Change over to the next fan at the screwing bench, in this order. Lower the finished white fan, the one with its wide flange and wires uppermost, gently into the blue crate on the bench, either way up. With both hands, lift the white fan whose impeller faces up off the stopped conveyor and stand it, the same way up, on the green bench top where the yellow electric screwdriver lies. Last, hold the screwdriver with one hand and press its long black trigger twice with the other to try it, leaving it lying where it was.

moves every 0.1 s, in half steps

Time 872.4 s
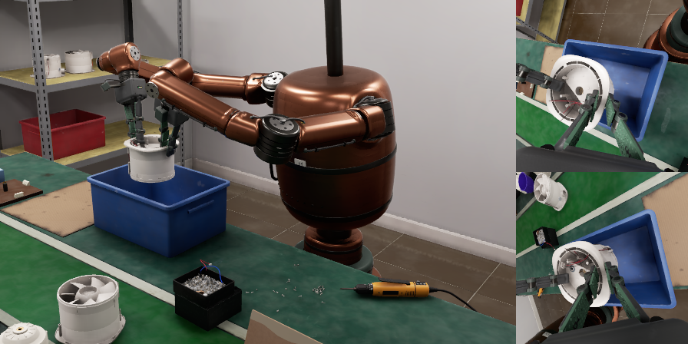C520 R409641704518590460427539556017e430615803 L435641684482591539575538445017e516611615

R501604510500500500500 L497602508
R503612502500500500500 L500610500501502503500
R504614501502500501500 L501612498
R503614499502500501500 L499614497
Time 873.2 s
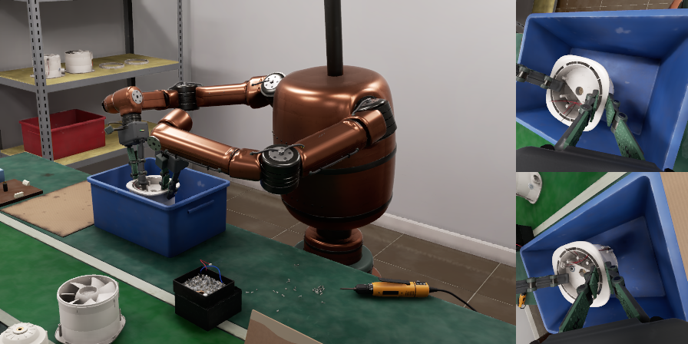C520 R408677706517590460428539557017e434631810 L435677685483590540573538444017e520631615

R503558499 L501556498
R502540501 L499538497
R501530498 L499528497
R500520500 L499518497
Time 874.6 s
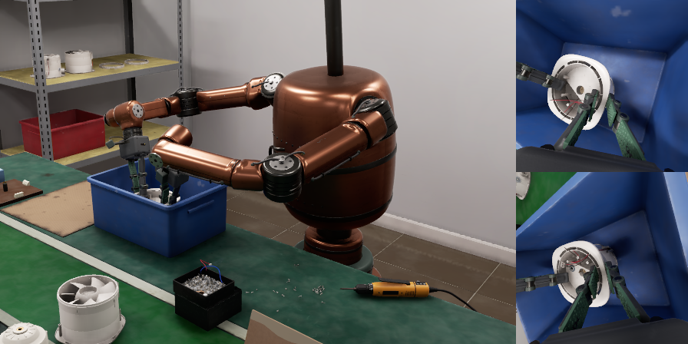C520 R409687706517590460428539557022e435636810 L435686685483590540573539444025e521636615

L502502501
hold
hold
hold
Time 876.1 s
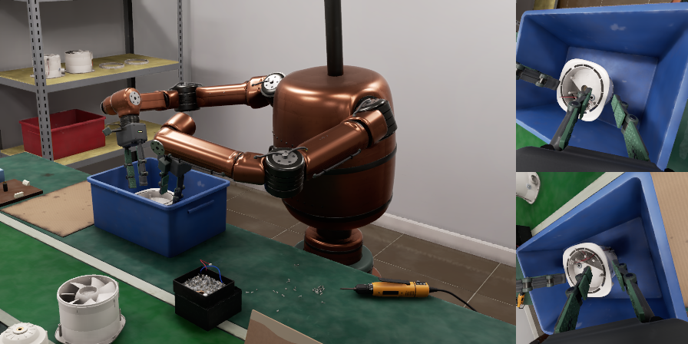C520 R406674707517590460428539557048e434631810 L437675683482590540573539444048e522632612

R499386502 L506382494
R508382496 L503380492500496500500
R524392482502500501540 L499390480503490499540
R541410467502500501540 L494408465507482497540
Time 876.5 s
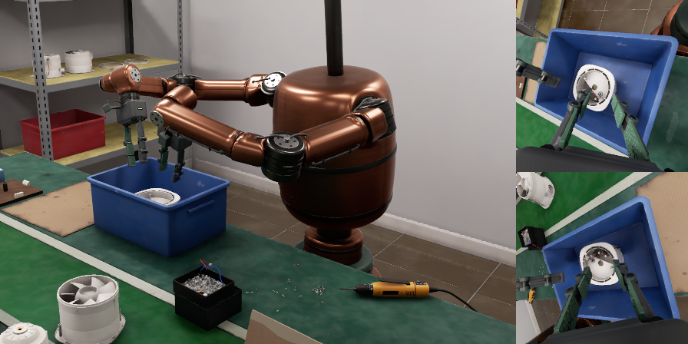C520 R408655706517590460428539557053e432623808 L437655681481590540575539447049e521621611

R559432448500500500540 L489430445511474495540
R577454431500500500540 L484450430513466494540
R588468422500500500540 L482464418513460494540
R595474419499500502540 L482472411515456496540
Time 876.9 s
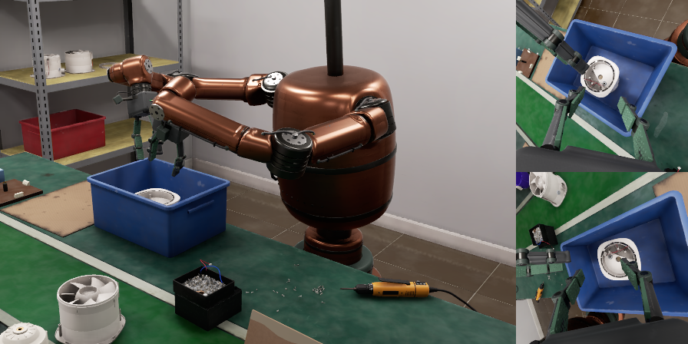C520 R421647695516590460427538557087e430619801 L435647669476587542585540466080e524617607

R596476417499500502540 L483474410515454496540
R596476417499500502540 L483474410516454494540
R597476415497500501538 L482474411514456493540e527500477
R597476415497500501500 L480474410514456493536
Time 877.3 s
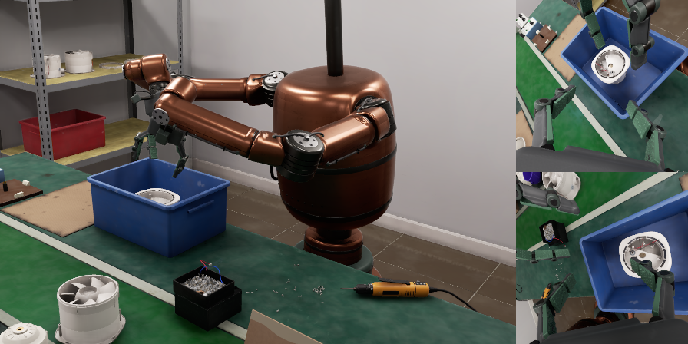C520 R437643681515590460427538557122e427618789 L432642654468585542592538494116e531616602

R597478415 L480474410513456494500
R596476417499500502500 L481474409515454496500
R597476418499500502500 L483474410515454496500
R596476417 L482474411515454496500
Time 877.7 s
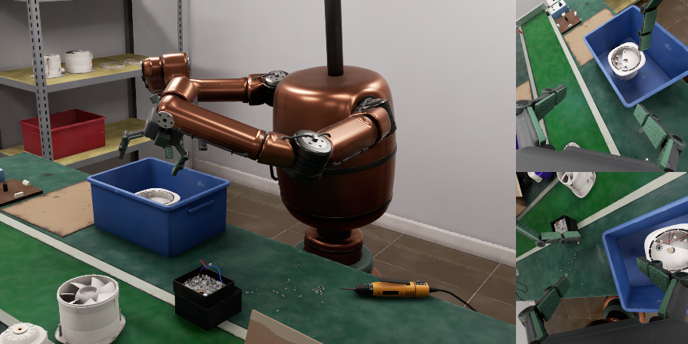C520 R454640667514590459427537557138e426616773 L429638638459582540591535522138e535616598

R590480415498500503500 L482476411513456494500
R576484414496502507500 L485478411513456494500
R551490412493502510500 L490486407513454494500
R521498406490504515500 L495494406512454493500
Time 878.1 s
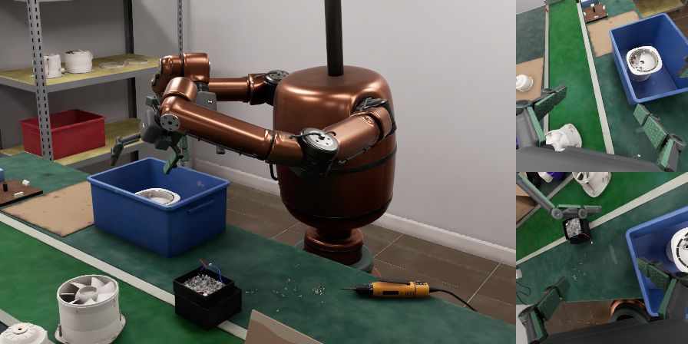C520 R466637652510590457426535557138e428612756 L426635623452580535583528548138e538613596

R488510403487504523500 L502504403510454492500
R460518397484506528500 L508512402508454491500
R443524398483508532500 L510518401508454491500
R435524395482508534500 L513520401508454491500
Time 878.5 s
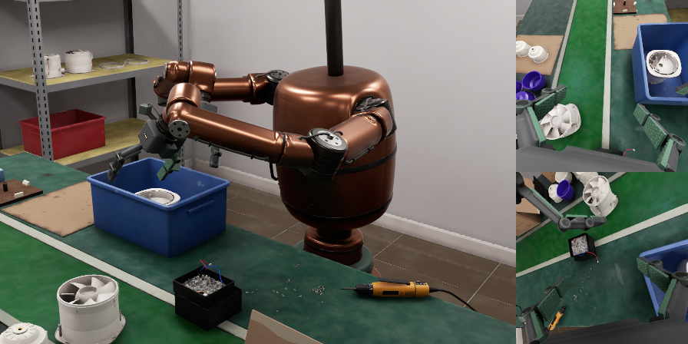C520 R460640634494587450423528557138e431610745 L428637606448581526568521570138e543613593

R433526395482508534500 L513522401508454491500
R431524394481508536500 L513522401508454491500
R430526396481508536500 L511520400508454491500
R432526397481508536500 L511518400508454491500
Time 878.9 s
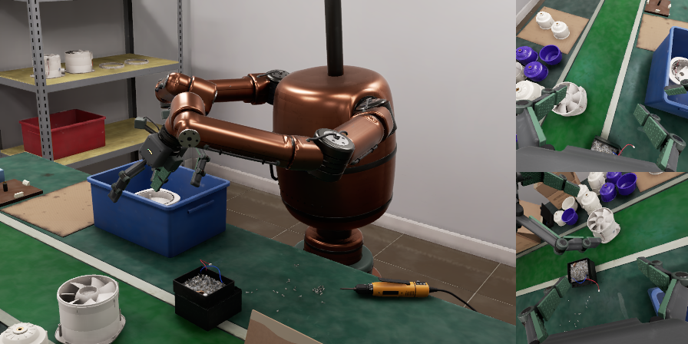C520 R449645616476578443421518559138e434609735 L430641589447583517548513587138e547612591

R432526397481508536500 L511518400508454491500
R433524395483508537500 L513520401508454491500
R433524395483506537500 L512522402508454491500
R433526395482506534500 L510524406508454491500
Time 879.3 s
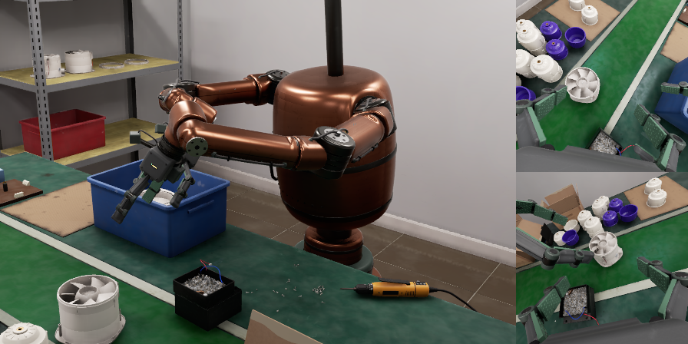C520 R438649598459566438421508561138e440611725 L432644572448585507523506597138e547610591

R429532398485506531500 L500532416507458493500
R427536401485506526500 L485546432506462492500
R429540408488504521500 L469560453504470493500
R432542419492504516500 L457566471503476495500
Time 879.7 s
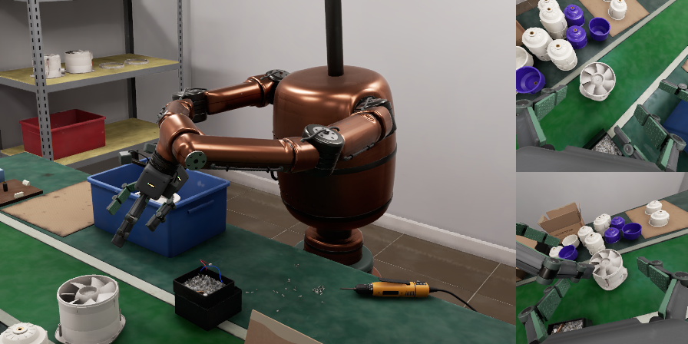C520 R426656581448555435422502563138e449615713 L429653560451587501502501600138e541610594

R442538435495502511500 L457562488501484498500
R458530455 L464548496500488500500
R474518473 L478530497
R486510488496500502500 L488514499
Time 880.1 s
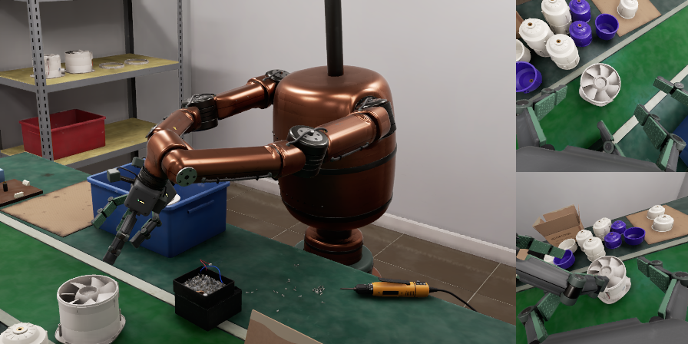C520 R420660573446552434423500563138e458618704 L424661559452587498496500600138e533613600

hold
hold
hold
L502498501
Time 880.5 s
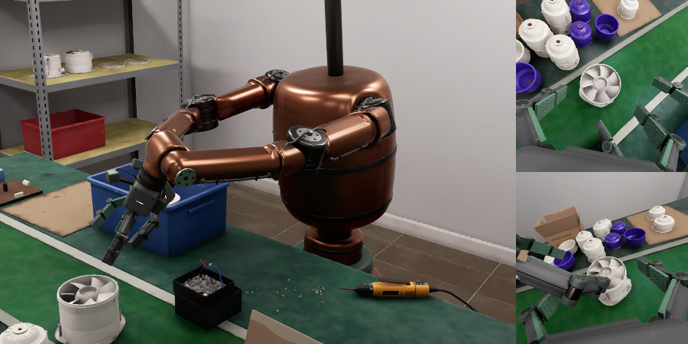C520 R419661572446551433423500563138e459618704 L423661559451587498495500600138e532613600

hold
hold
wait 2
R501498503
L499496502
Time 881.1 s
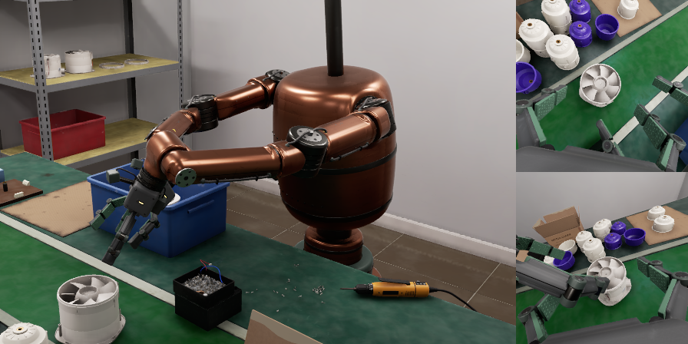C520 R419661573446551433423500563138e459618704 L423661559451587498496500600138e533613600

hold
R502498501
hold
hold
R500504500 L502504501
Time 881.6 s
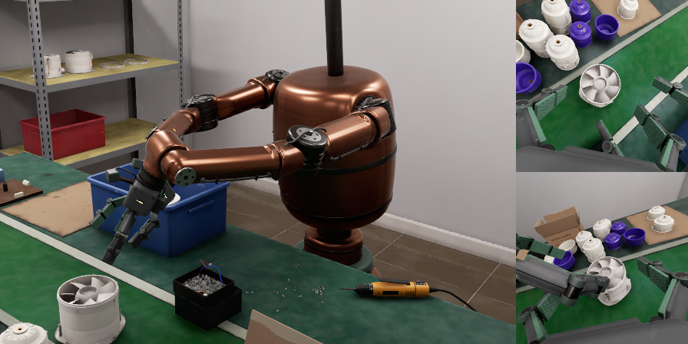C520 R419661573446551434423500563138e458618704 L423661559451587498496500600138e532613600

R500518500e495518497 L500520500e500518493
R500540500501500498500e488536497 L500540500501500498500e503536485
R498560499e479554498 L498560499e505554477
R496572499e475564498 L498572499e509562472
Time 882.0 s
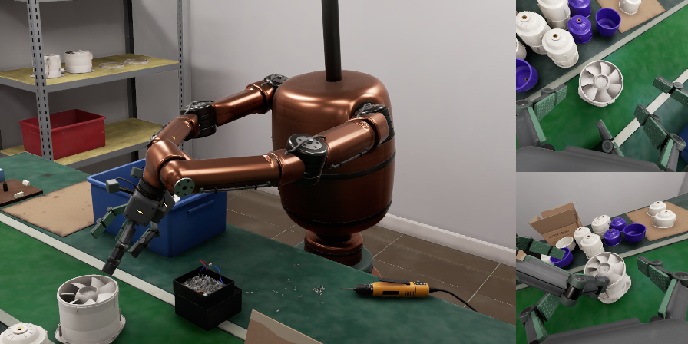C520 R419668572446552434423500563138e457623703 L423668559452588498495500600138e533618598

R500562500e474562500 L499564502e512560472
R502552501e474556500 L502552501e512554472
R502546501e474554500 L502546501e510550473
R499544502e474554500 L500544500e510548473
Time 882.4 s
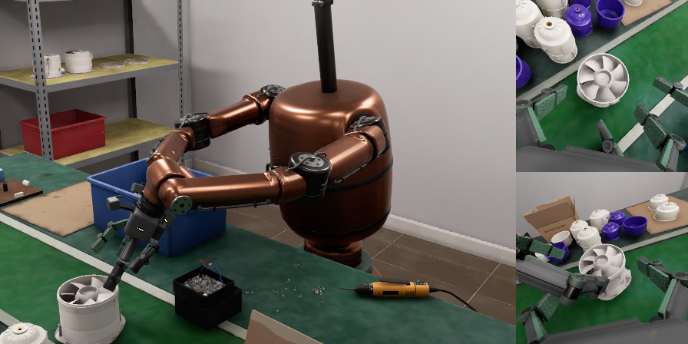C520 R419678573446552434423500563138e453633704 L423678559452588498495500600138e535628593

R502542501e474554500 L501542503e510548473
R501534503e471550500 L502534501e512544472
R502518501499500502500e473544501 L503520502500500500500e510534473
R502504501 L502506501
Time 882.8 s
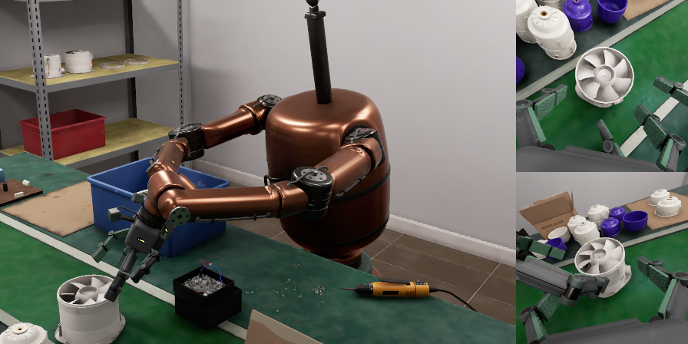C520 R419684573446552434423500563138e448642704 L423684559452588498495500600138e537635589

L501496503
hold
hold
L500504500500500500500
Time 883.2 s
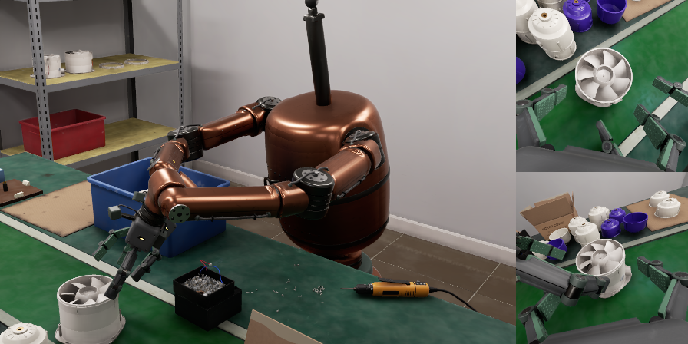C520 R419683573446551434423500563138e447643704 L423683559452588498495500600138e537635588

hold
hold
R498504499 L499502502
R493514496503498499500 L494510501500498500500
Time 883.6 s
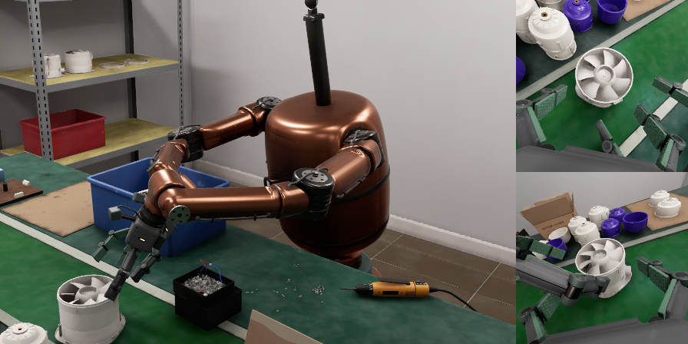C520 R419683572446551434423500563138e447643704 L423683559452588498495500600138e537636588

R488530489504494498500 L487524501500494500500
R481540485505492496500 L481532499500492500500
R478548478505492496500 L477538499500490500500
R478550476505492496500 L476540496500492500500
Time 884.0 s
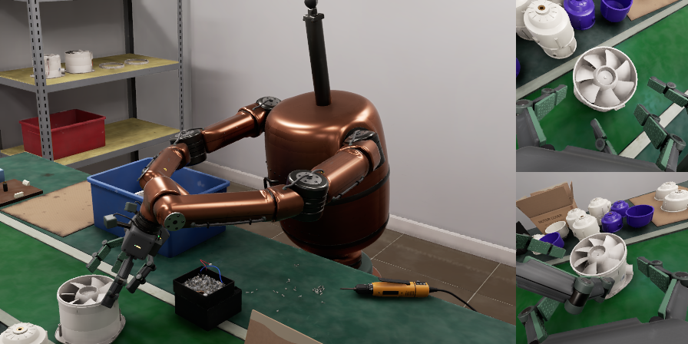C520 R416690569449555433420500560138e449646702 L420689559452588496491500600138e534638589

R478544476 L478540497500494500500
R481536478501496498500 L482536498
R484526480 L484532502
R487518484 L488526499497498501500
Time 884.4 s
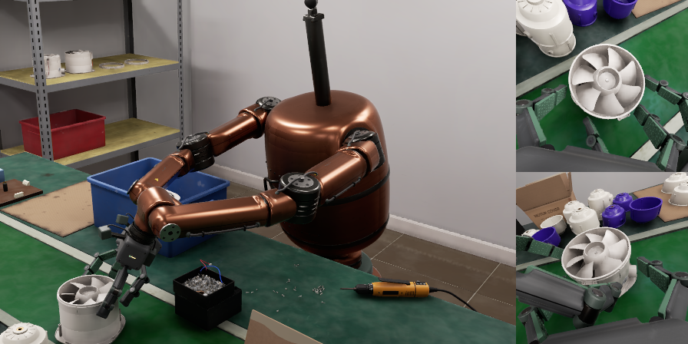C520 R413697565452556433419500558138e456648697 L417695559452588495489499599138e530640592

R492512487 L490520501
R496508492 L494512498
hold
hold
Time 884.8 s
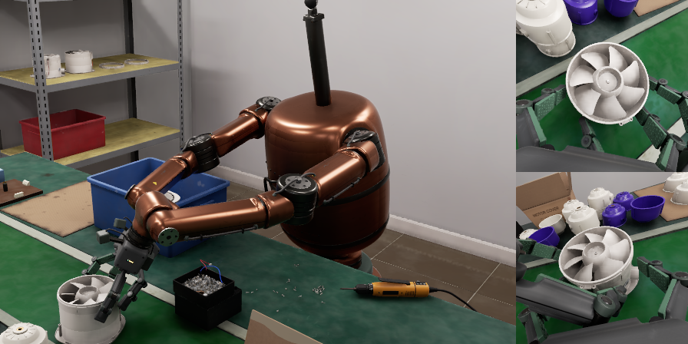C520 R412698564452556433419500558138e459648694 L416697558452588494488500599138e529642593

R500500500
R499500502500500500460 L501498503500500500460
R500500500500500500460 L501498503500500500460
R500498500500500500460 L502500501500500500460
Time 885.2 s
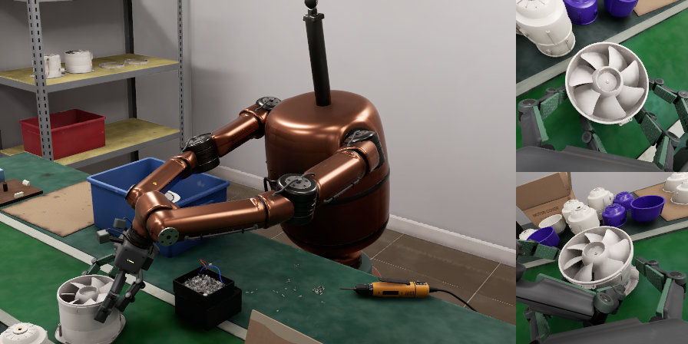C520 R412698564452556433419500558128e460648694 L416697558452588494488500599127e529642593

R502498501500500500460 L500500500500500500460
R498500503500500500460 L500500500500500500460
R498500503500500500490 L500500500500500500490
R498500503500500500490 L500500500500500500490
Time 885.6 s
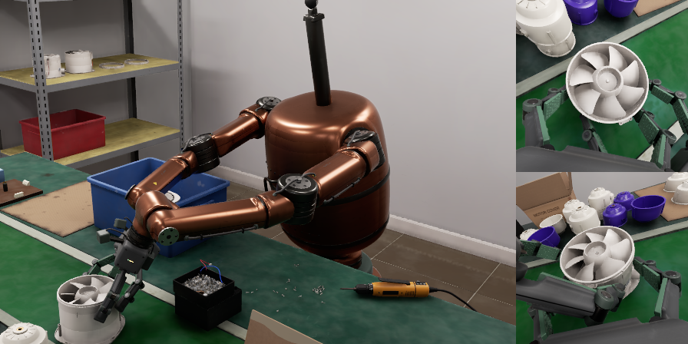C520 R412698564452556432419500558126e460648694 L416697558452588494488501599126e529642593

R499500502500500500490 L500500500500500500490
hold
R499496502 L500496500
R499490502 L500490500
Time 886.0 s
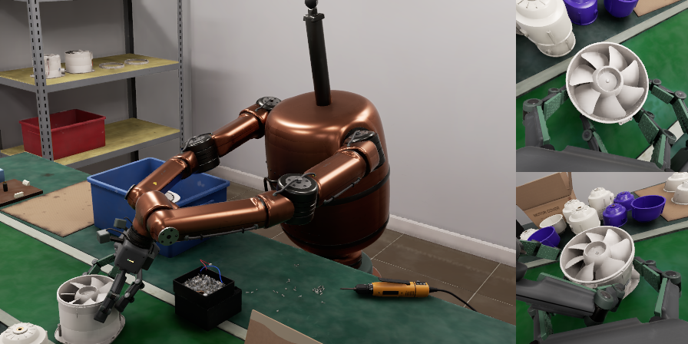C520 R412698564452556432418500558126e460648694 L416697558452588494488500599126e529642593

R499478502 L500478500
R499466502 L500466500
R499458502 L502460501
R499460502 L502460501
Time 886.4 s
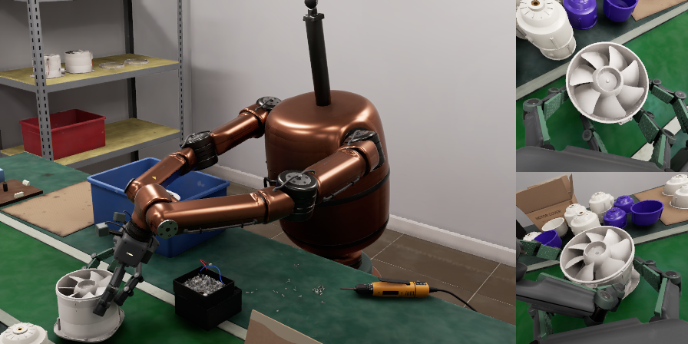C520 R412693564452556433419500558126e458646694 L416692559452588494488500599126e528639593

R499468502 L502470501
R499476502 L500476500
hold
R500492500
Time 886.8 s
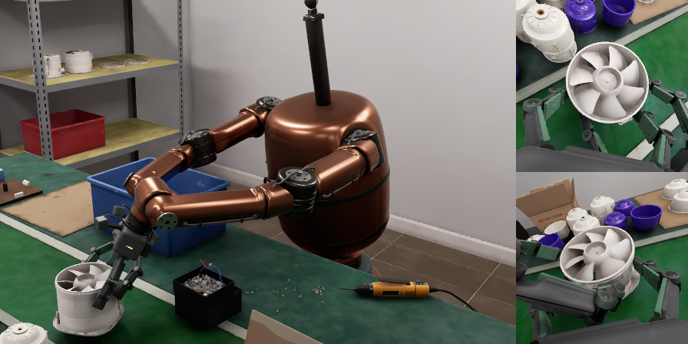C520 R412690564452556433418500558126e457644695 L415689559452588494488500599126e528637593

hold
L503498499
hold
hold
hold
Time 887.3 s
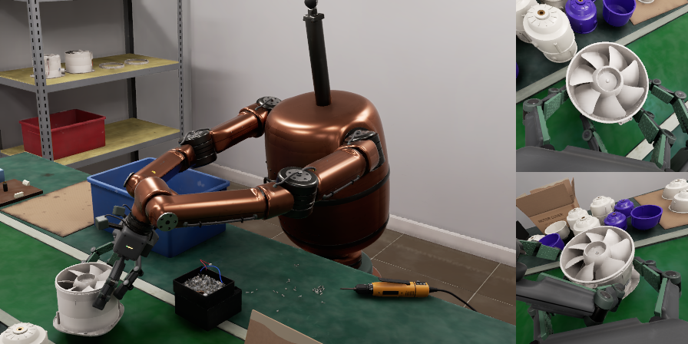C520 R412690564452556433418500558126e458644694 L416689558452588494488500599126e528637593

R502494504 L505494503
R508486506500498500500 L509488504
R514476507 L517476507500498500500
R523464508500496500500 L526466508500496500500
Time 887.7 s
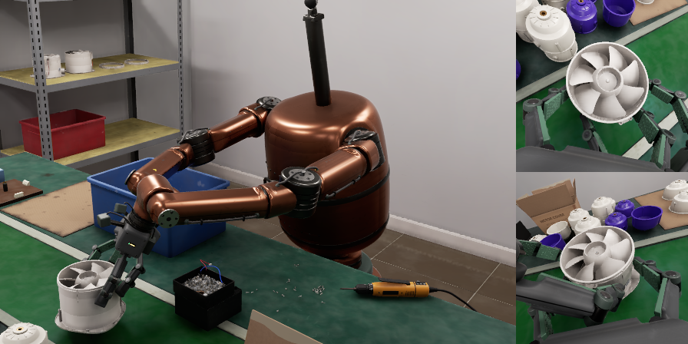C520 R413687564453556432418500557126e456644696 L417687559452588494487500599126e530637592

R533452512499494502500 L536452512500494500500
R541440515500492500500 L543442514500494500500
R548430518500490500500 L551430517500492500500
R556424518500490500500 L557424519500492500500
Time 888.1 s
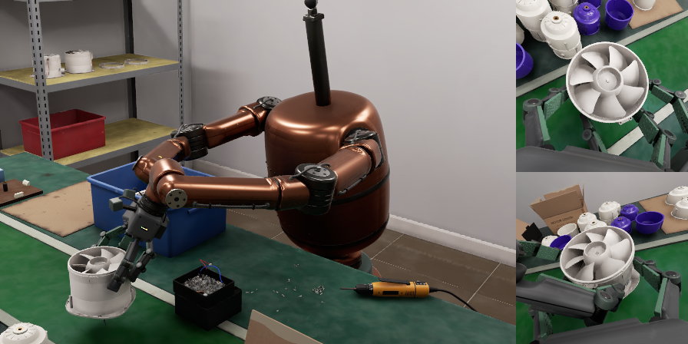C520 R420678567456556430416500554126e451641700 L424677561452587491483501599126e539632587

R557420519500490500500 L560420518500490500500
R559418520500490500500 L562420519501490498500
R559420520500488500500 L562422519501490498500
R562426519500488500500 L563426520501490498500
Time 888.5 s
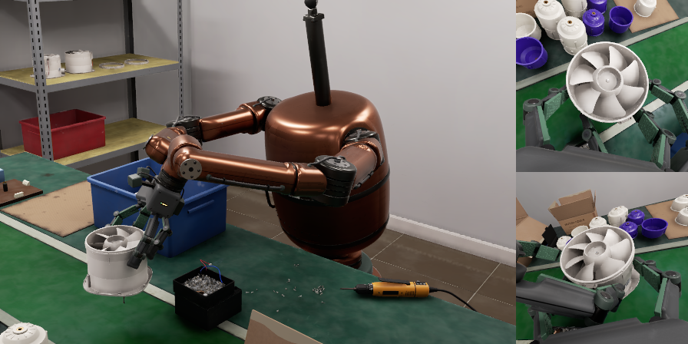C520 R430665570460556428413500549126e446635704 L434664565453587488477500597125e549625583

R566434520500488500500 L568436521500492500500
R572444521500490500500 L574446523500492500500
R577458525500490500500 L580458524500492500500
R583468526500490500500 L584470525501492498500
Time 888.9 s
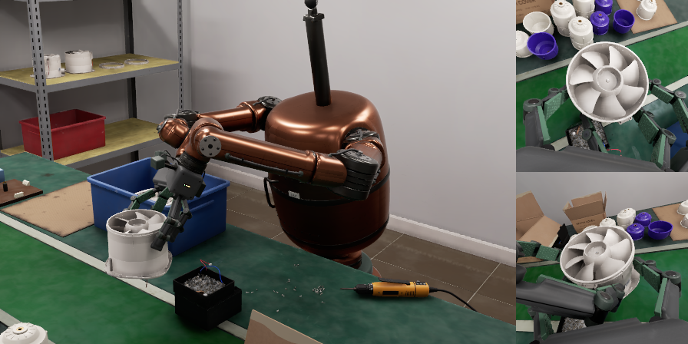C520 R442656573464556426410500544126e444631706 L447655569453587486472501596125e560620580

R588480527500490500500 L589482525501492498500
R592488528500492500500 L593490526501494498500
R595494527500492500500 L595496527501494498500
R597498528500492500500 L597498528501494498500
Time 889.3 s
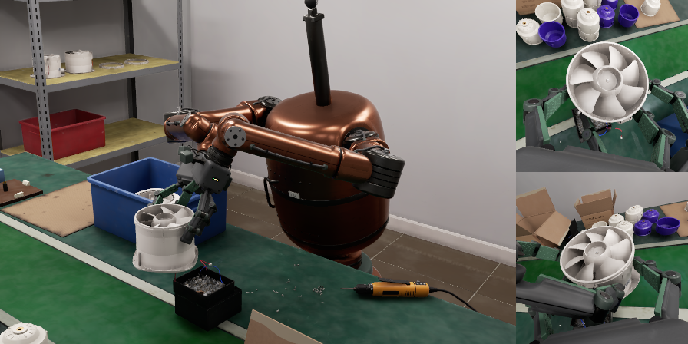C520 R457655578467556424408500540126e443629707 L462654573454587484468500595125e575618578

R596498525500490500500 L598500526501492498500
R595498523500490500500 L597500524501492498500
R596498518500490500500 L597498516501494498500
R596498511502490501500 L597500509501494498500
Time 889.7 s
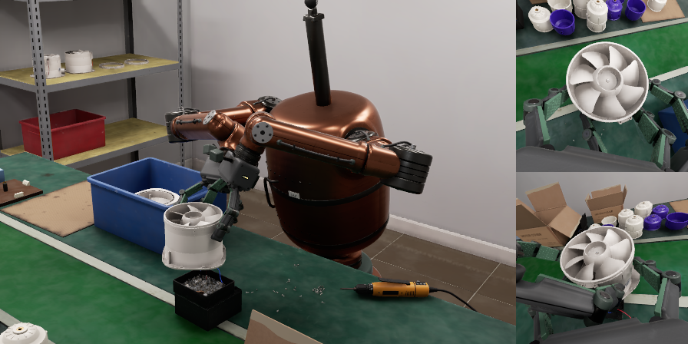C520 R473655581470556423407500536126e445629705 L478654577455587482463500593125e591615579

R596498504502490501500 L597500502501494498500
R596498496502490501500 L598498498500494500500
R597498492500490500500 L599498491499492497500
R597498488499490502500 L599498489498492499500
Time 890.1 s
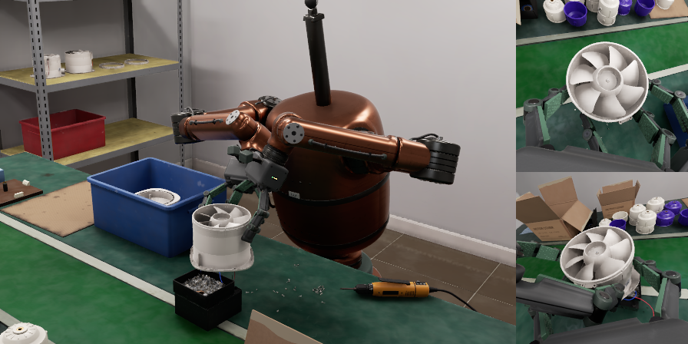C520 R490655580474556422405500531126e450628700 L495654576455587480459500591125e608611583

R596498485499490502500 L598498486499494497500
R596496485499492502500 L596498485500494500500
R596496485500492500500 L598498486500494500500
R596498485500490500500 L598498486498492499500
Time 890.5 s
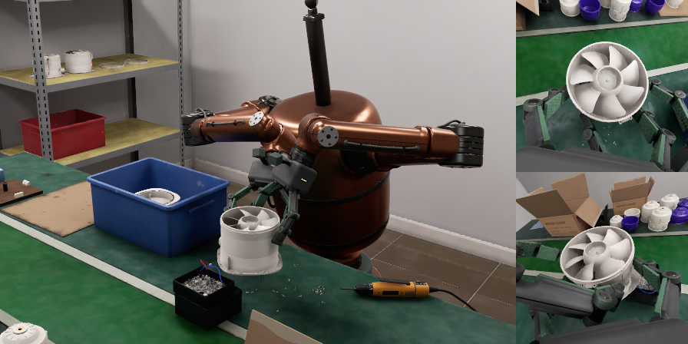C520 R506655578477556421404500527126e459627693 L512654574456587479455499589125e625605593

R596496485500490500500 L596498485499492497500
R596498485500490500500 L596498485499492497500e580464575
R596498485499492502500 L596498485499494497500e577472575
R596498485499492502500 L596498485498492499500e573478577
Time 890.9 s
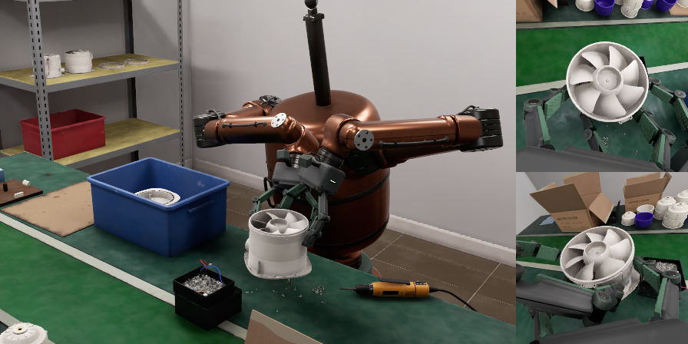C520 R522655575481556420403500523126e469626687 L528654571457587477451500587125e639598606

R591504486499492502500 L591504486498492499500
R584512486500490500500 L583512488498492499500
R570526489500490500500 L570526489498492499500
R556538492 L558538493498492499500
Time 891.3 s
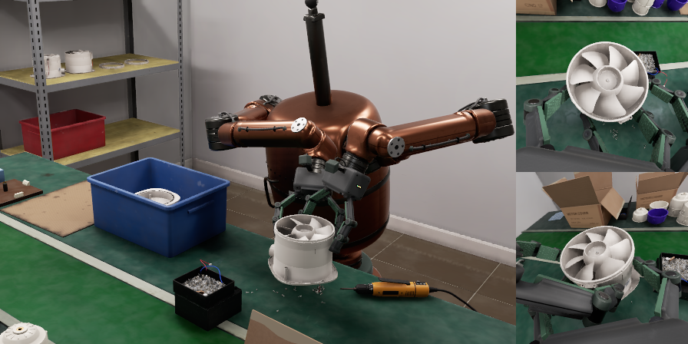C520 R536658572485556419402500518126e478626683 L542657569458587474447500585125e649595618

R541554496499492502500 L541554496
R527568499500492500500 L527568499501494498500
R513582499500492500500 L514582500501494498500
R504590501500492500500 L506590502501494498500
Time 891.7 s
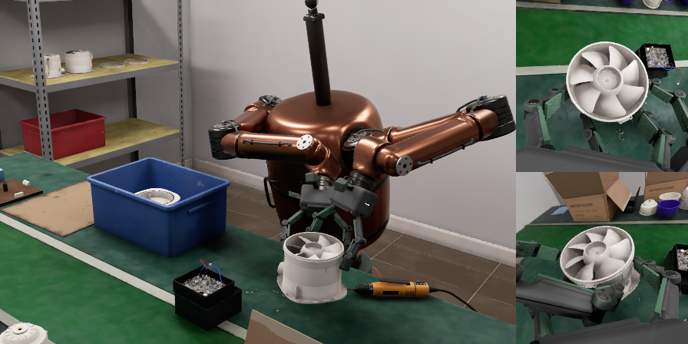C520 R540670571489556418401500514126e480632681 L546669568460587473444500583125e651594622

R501592503 L501592503498494499500e484504477
R501590503499494502500 L501590503
R501584503500494500500 L501582503500496500500
R501574503 L501574503
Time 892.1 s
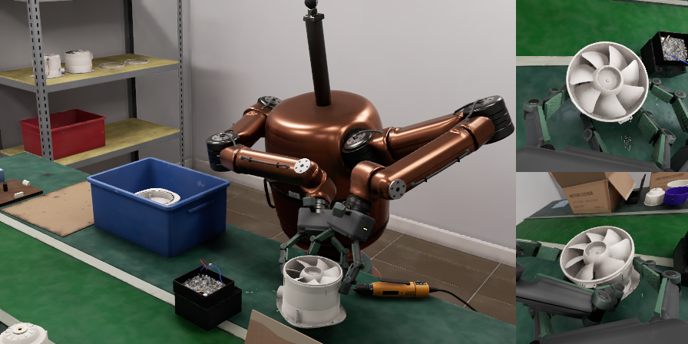C520 R540685571491556417401500511126e479641682 L547684569461587471441500581125e648595618

R498562503 L499560502500498500500
R498552503500498500500 L499550502
R499538502 L499538502
R501530503 L501528503
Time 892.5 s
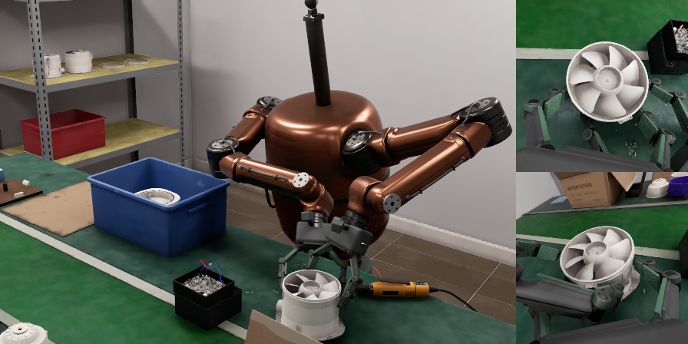C520 R540694571492556418400500510126e479647683 L546693569461587471440500580125e645595614

R501520503 L501518503500500500500
R501514503 L501514503
R499510502 L499508502
R499506502 L500504500
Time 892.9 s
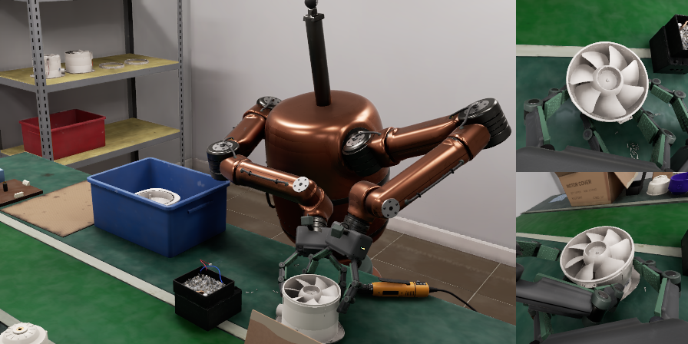C520 R540697572492556417400500510126e479649683 L546696569461587471440500580125e644596612

hold
L500500500
hold
hold
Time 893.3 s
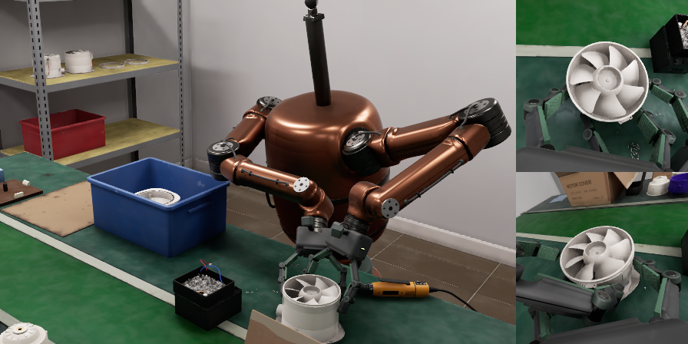C520 R540697572492556417400500510126e479649683 L546696569461587471440500580125e644596612

hold
hold
hold
hold
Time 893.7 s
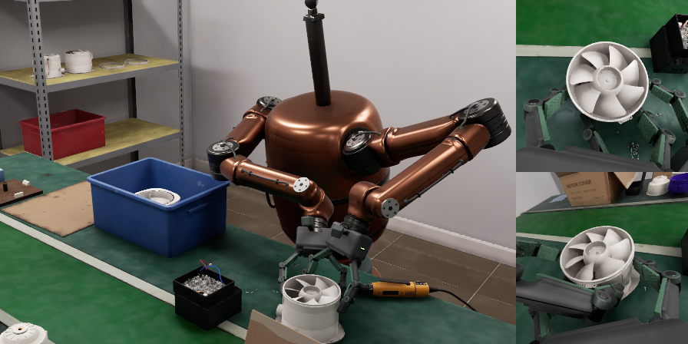C520 R540697572492556417400500510126e479649683 L546696569461587471440500580125e644596612

hold
hold
hold
hold
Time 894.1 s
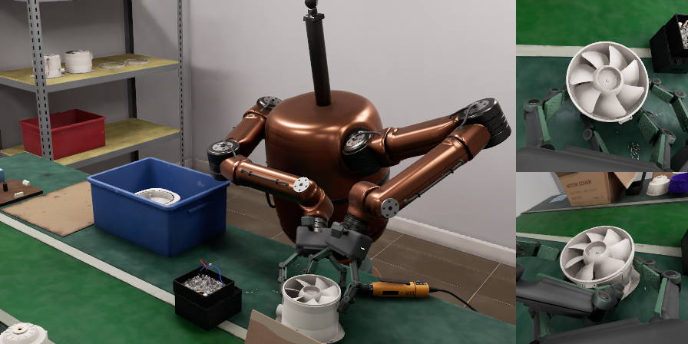C520 R540697572492556417400500510126e479649683 L546696569461587471440500580125e644596612

R499498502
hold
hold
hold
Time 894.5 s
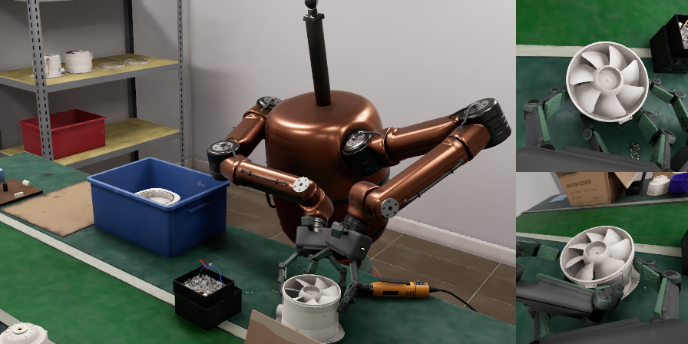C520 R540697572492556418400500510126e479649683 L546696569461587471440500580125e644596612

R500500500500500500512 L500500500500500500513
hold
hold
R502498501
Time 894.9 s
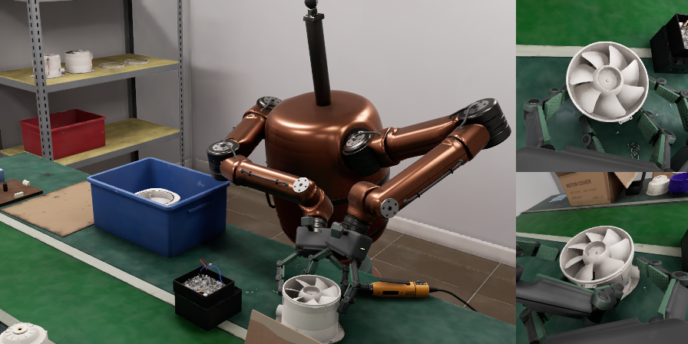C520 R540697572492556418400500510138e479649683 L546696569461587471440500580126e644596612

hold
hold
hold
hold
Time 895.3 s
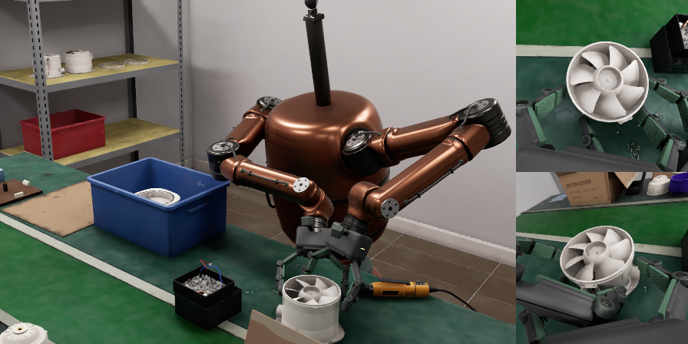C520 R540697572492556418400500510138e479649683 L546696569461587471440500580138e644596612

hold
R499500502
L501496503
R499498504 L501494503
